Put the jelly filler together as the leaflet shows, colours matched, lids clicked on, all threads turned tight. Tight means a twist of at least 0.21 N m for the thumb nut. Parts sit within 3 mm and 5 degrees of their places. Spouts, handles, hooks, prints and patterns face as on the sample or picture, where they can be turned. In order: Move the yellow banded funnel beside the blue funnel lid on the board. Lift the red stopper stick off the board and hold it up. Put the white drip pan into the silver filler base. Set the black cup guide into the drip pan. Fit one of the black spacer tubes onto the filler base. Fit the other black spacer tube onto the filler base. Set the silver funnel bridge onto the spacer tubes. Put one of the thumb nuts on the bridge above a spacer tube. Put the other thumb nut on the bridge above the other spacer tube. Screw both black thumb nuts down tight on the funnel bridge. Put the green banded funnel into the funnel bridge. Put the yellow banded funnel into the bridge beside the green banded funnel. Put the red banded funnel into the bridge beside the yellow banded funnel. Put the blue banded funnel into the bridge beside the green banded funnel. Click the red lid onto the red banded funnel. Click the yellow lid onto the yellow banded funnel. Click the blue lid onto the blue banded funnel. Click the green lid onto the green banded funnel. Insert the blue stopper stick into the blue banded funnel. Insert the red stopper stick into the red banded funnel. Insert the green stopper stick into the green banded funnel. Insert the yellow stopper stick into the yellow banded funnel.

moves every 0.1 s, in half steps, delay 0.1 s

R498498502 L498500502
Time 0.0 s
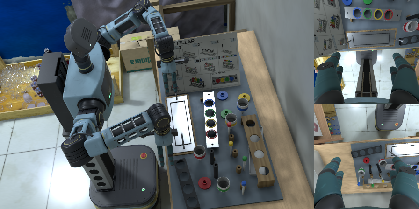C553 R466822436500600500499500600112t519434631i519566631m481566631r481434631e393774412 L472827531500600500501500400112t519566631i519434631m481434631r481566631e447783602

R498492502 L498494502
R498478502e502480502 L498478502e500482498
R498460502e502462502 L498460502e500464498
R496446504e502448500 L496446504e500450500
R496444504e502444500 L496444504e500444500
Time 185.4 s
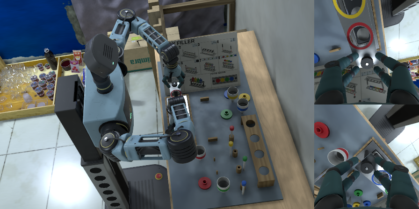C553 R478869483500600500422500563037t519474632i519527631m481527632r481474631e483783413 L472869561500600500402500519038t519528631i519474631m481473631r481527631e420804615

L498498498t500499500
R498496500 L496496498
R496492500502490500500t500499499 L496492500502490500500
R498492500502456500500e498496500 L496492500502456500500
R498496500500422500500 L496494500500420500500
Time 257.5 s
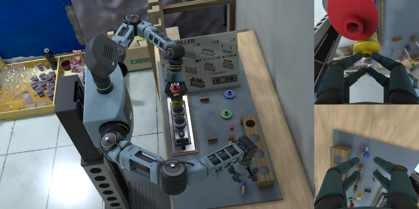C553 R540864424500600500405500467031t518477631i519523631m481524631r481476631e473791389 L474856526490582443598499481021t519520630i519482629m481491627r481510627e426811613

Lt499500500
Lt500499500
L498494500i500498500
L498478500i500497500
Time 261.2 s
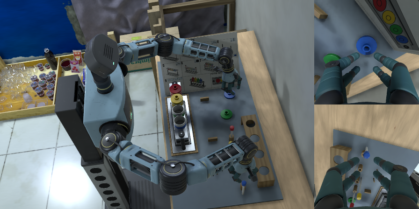C553 R540864424500600500405500467031t518477631i519523631m481524631r481476631e473790389 L546893560515598486566500576031t519523631i519477631m481476631r481524631e464822582

L496540498
L496528500
L498518500
hold
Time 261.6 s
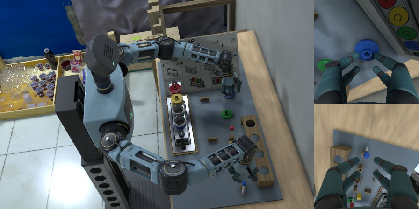C553 R540864424500600500405500467031t518477631i519523631m481524631r481476631e473790389 L546898560516598486566500575031t519523631i519477631m481476631r481524631e464825580

hold
L496502500
Lt500495500i500505500m500506500r500494500
Lt500489500i500511500m500512500r500488500
Lt500489500i500512500
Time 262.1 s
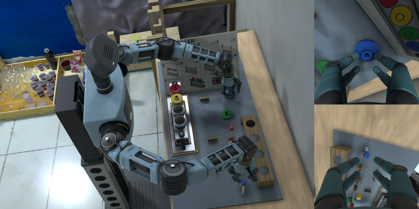C553 R539864424500600500405500467031t518477631i519523631m481524631r481476631e473790389 L546898560516598486566500576025t519519631i519479631m481481631r481519631e464825580

Lt500496499i500508498m500507498r500493498
Lt500491495i500516492m500515492r500485492
Lt500484492i500527486m500524486r500477486
Lt500482491i500528485m500522486r500478486
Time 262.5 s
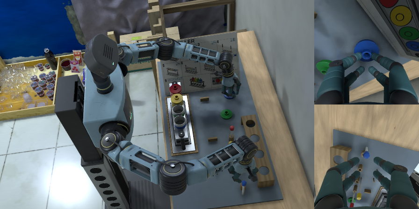C553 R540864424500600500405500467031t518477631i519523631m481524631r481476631e473790389 L546899560515598486566500576016t519516630i519484630m481494627r481506627e464825579

Lt500480491i500529485m500519489r500481489
hold
hold
L496484502t500481492
L494466498
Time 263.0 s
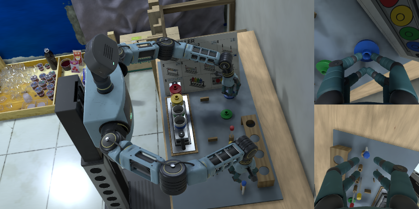C553 R540864424500600500405500467031t518477631i519523631m481524631r481476631e473790389 L546898560515598486566500576015t519515630i519484630m481495627r481505627e464825580

L479442483500502498500t500484493i500526487m500516491r500484491
L458424463500506500500t500490497i500517493m500507497r500493497
L436420442502510500500t500491497i500515494m500505498r500495498
L417420426502514500500t500489496i500518493m500508496r500492496
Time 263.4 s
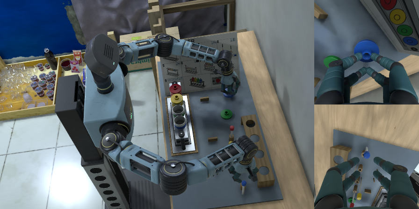C553 R540864424500600500405500467031t518477631i519523631m481524631r481476631e473790389 L543890556516598486567500575016t519516630i519484630m481494627r481506627e461821587

L407424416500516502500t500486495i500521491m500512494r500488494
L404426411500516502500t500484494i500524489m500514492r500486492
L404426411500516502500t500483492i500527486m500517490r500483490
L402426409500516502500t500481491i500529484m500519488r500481488
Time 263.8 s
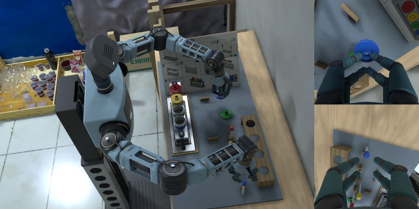C553 R539864424500600500405500467031t518477631i519523631m481524631r481476631e473790389 L530878543515598486572499569016t519516630i519484630m481495627r481505627e457818593

L402426409500518502500e499474510
L402426411498518502500t500482492
L402428411498518502500i500530484r500481489
L402428409498516502500
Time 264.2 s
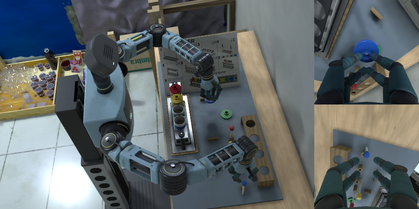C553 R540864424500600500405500467031t518477631i519523631m481524631r481476631e473790389 L515867529514598485578499562015t519515630i519484630m481495627r481505627e456814595

L402426409500516502500
L402428409500516502500
L404426409500518502500
L404428409500518502500
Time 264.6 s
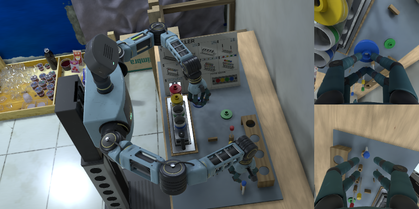C553 R540864424500600500405500467031t518477631i519523631m481524631r481476631e473790389 L498854513512598483584499555015t519515630i519484630m481495627r481505627e460811591

L406428411500516502500
L407436416500516502500
L419462426498514502500
L432494439498512502500
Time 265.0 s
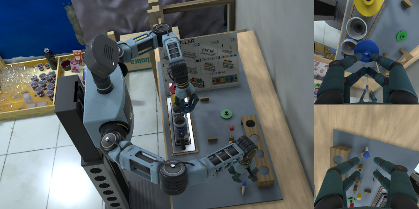C553 R540864424500600500405500467031t518477631i519523631m481524631r481476631e473790389 L485844499511598483588499548015t519515630i519484630m481495627r481505627e467808582

L455522461
L473538478t500484494i500527487m500516491r500484491
L487536491t500490497i500518493m500507497r500493497
L494528498t500493498i500514495m500504499r500497499
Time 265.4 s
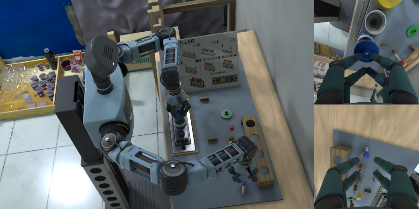C553 R540864424500600500405500467031t518477631i519523631m481524631r481476631e473790389 L479848494509598482589500545016t519516630i519484630m481494627r481505627e469810579

L496516502
Lr500496498
hold
hold
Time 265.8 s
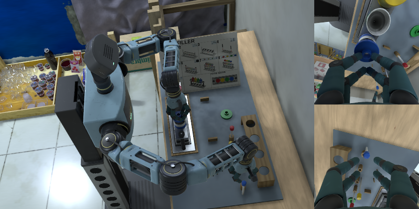C553 R540864424500600500405500467031t518477631i519523631m481524631r481476631e473790389 L479850494509598481589500545016t519516630i519484630m481494628r481506628e469811579

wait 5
L500510502504502500500
L500522502506502500500
L500530500
L498532500504500500500
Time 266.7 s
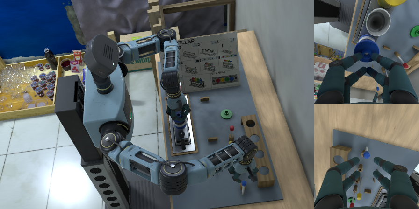C553 R540864424500600500405500467031t518477631i519523631m481524631r481476631e473790389 L479853494509598484590499544016t519516630i519484630m481494628r481506628e469812578

L498526500
L498520502
hold
hold
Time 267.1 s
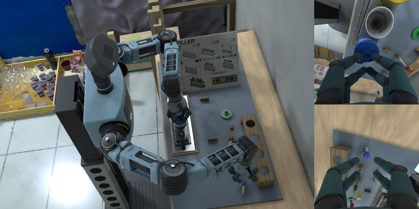C553 R540864424500600500405500467031t518477631i519523631m481524631r481476631e473790389 L479857494508598484590499544016t519516630i519484630m481494628r481506628e469813578

hold
hold
L498504502
L498508502
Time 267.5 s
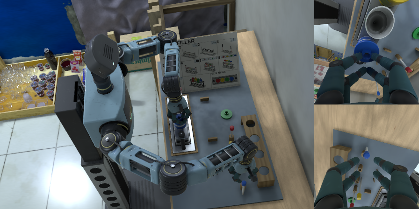C553 R540864424500600500405500467031t518477631i519523631m481524631r481476631e473790389 L479857494508598485590499544016t519516630i519484630m481494628r481506628e469814578

L498514502
L498516502
L498520502t500490497i500515494m500506497r500494497
L498522502t500488496i500518493m500509495r500491495
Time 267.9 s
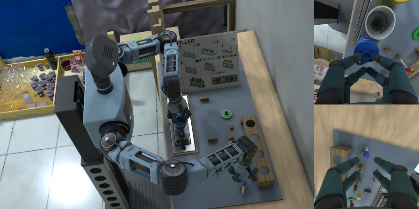C553 R539864424500600500405500467031t518477631i519523631m481524631r481476631e473790389 L479858494509598485590499544016t518517630i519484630m481494628r481506628e469814578

L498516502t500486494i500521491m500512493r500488493
L498510502t500484493i500524489m500515492r500485492
L498504502t500482492i500526487m500517490r500483490
L498498502t500480491i500529485m500519488r500481488
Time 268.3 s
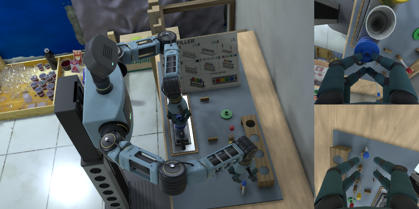C553 R539864424500600500405500467031t518477631i519523631m481524631r481476631e474791389 L479858494508599485590499544016t518516630i519485630m481495627r481505627e469814578

hold
L498498502
hold
L498498502500500498500t500486495i500521491m500512494r500488494
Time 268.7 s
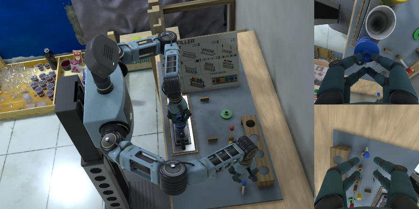C553 R540864424500600500405500467031t518477631i519523631m481524631r481476631e473791389 L479858494508598485590499544015t518516630i519485630m481495627r481505627e469814578

Lt500492498i500513496m500503499r500497499
Li500513495
Lt500494498i500510496
Lt500498499i500504499m500502499r500498499
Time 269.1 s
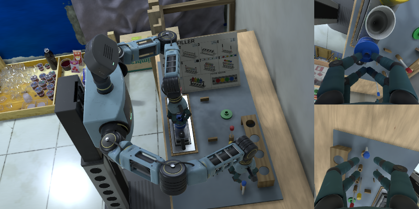C553 R540864424500600500405500467031t518477631i519523631m481524631r481476631e473790389 L479858494509598485590499544018t518518631i519483630m481493628r481507628e469814578

Lt500501500i500499500m500500499r500501500
Lt500503500i500497500m500497500r500503500
Lt500504500i500495500m500496500r500504500
Lm500496500
Lt500500499
Li500498500
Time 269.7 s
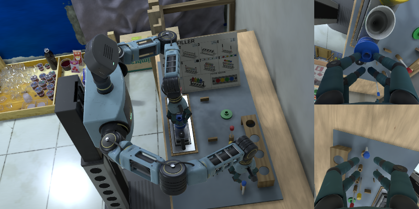C553 R540864424500600500405500467031t518477631i519523631m481524631r481476631e473790389 L479858494509598485590499544026t518520630i519478630m481489628r481511628e469814578

Lt500499500i500498500
hold
L498496502i500499500
L498482502
L500466504500502500500i500501500m500495501r500505501
L513450511500506500500t500501500m500492502r500508502
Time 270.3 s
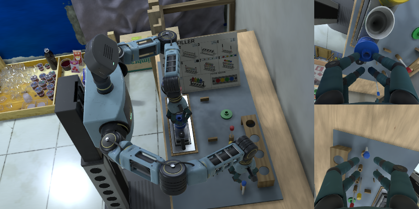C553 R540864424500600500405500467031t518477631i519523631m481524631r481476631e473790389 L479855494509598485590499544026t518520630i519478630m481487628r481513628e469813578

L531446520498512500500t500503500i500499500m500490502r500510502
L562472538498520502500t500503501i500498501m500492502r500508502
L587506552496530502500r500506502
L606538563496536502500m500497501r500504501
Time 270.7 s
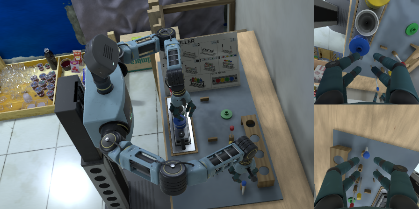C553 R539864424500600500405500467031t518477631i519523631m481524631r481476631e473790389 L487851498506598483594500535030t518523631i519477631m481478630r481521631e468811581

L614554570496538500500
L617560572496538498500
L617564572494538498500
L617564572494540498500
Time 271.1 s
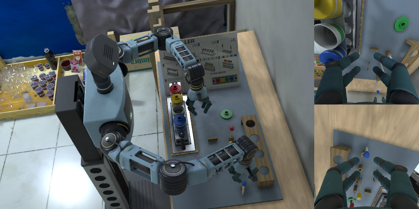C553 R540864424500600500405500467031t518477631i519523631m481524631r481476631e473790389 L508861510501598479599502512031t518523631i519476631m481477631r481523631e465814585

L617566572494540496500m500499500
L617566572494540496500
L614570570494538496500
L598580561494532496500
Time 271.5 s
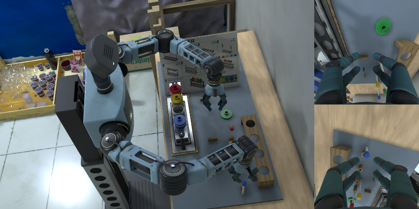C553 R540864424500600500405500467031t518477631i519523631m481524631r481476631e473790389 L524870520497597476600502493031t518523631i519476631m481477631r481523631e466817581

L577588547496526496500
L546586529498516496500
L523574516
L508554507
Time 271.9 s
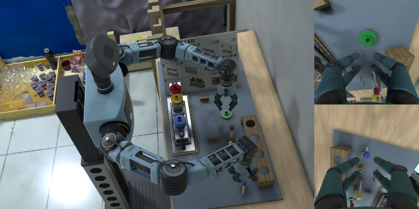C553 R540864424500600500405500467031t518477631i519523631m481524631r481476631e473790389 L534884526495597474598501481031t518523631i519476631m481476631r481523631e469821574

L500534502
L498518502
hold
hold
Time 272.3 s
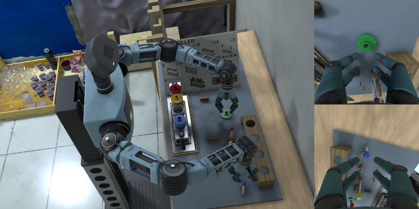C553 R540864424500600500405500467031t518477631i519523631m481524631r481476631e473790389 L535887526495597475598500481031t518523631i519476631m481476631r481523631e469822573

hold
hold
L498510500
L496522500
L496538500
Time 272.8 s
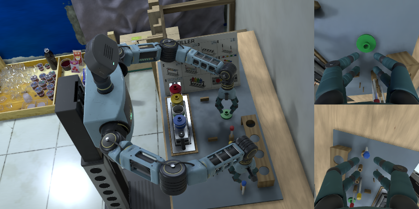C553 R540864424500600500405500467031t518477631i519523631m481524631r481476631e473790389 L535889526495597475598500481031t518523631i519476631m481476631r481523631e469823573

L496548500
L496548500
L498540500
L496528500
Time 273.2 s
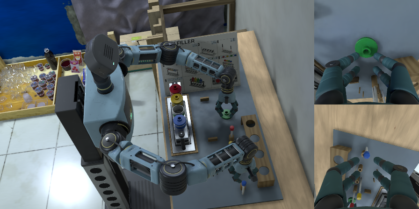C553 R540864424500600500405500467031t518477631i519523631m481524631r481476631e473790389 L535896526495597475598500481031t518523631i519476631m481476631r481523631e468826570

L498518502
L498510502
hold
Lt500501500
